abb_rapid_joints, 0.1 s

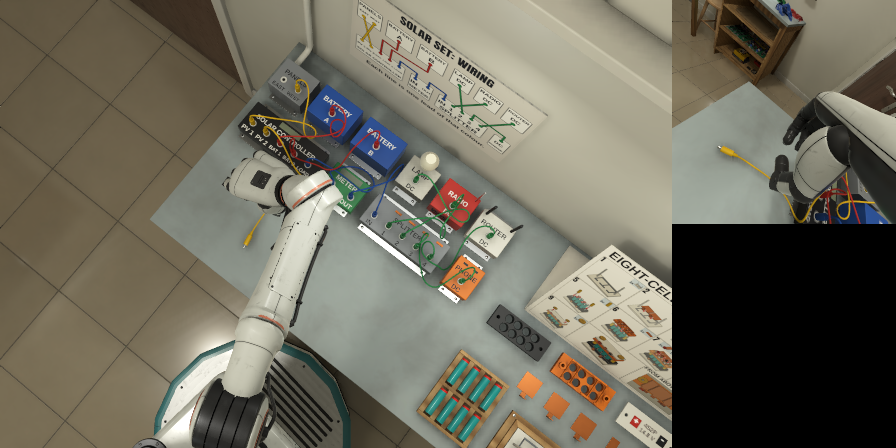R joints -28 27 89 22 76 -119, 509 398 96, -3 2 -100, -28 96 3, 9, tips 24 45 154, 25 89 157, 9 62 105, -14 57 94, -30 56 85. Torso joints 431. Base. Camera 441 90 1404, 12 11 -99, 72 -70 1
MoveAbsJ [-27.7,26.8,89.3,22.1,75.6,-119.3], vmax, fine, tool0;
g_MoveTo 9.3;
Set_thumb [24.3,44.9,154.2];
Set_index [24.7,89.0,156.6];
Set_middle [9.3,62.0,105.4];
Set_ring [-14.0,57.0,93.6];
Set_little [-30.3,55.5,84.7];
Set_torso [430.7];
Set_base [0.0,0.0,0.0];

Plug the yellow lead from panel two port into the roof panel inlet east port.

MoveAbsJ [-27.5,33.1,83.4,16.3,85.8,-118.5], vmax, fine, tool0;
Set_thumb [24.4,45.0,154.1];
Set_index [24.6,88.6,156.5];
Set_middle [9.2,62.2,105.7];
Set_ring [-14.0,57.0,93.7];
Set_little [-29.9,56.0,83.9];
Set_base [-0.2,0.1,0.0];
